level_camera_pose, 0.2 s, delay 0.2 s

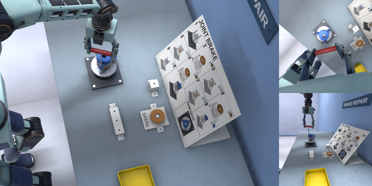R -15 1339 801, 1 100 1, 98 -1 -22, 78. Base. Camera 2384, 8 90 43, 100 -9 0
R496835450501600501598499478078 B500500500

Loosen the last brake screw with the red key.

R496836450501600501598499478067
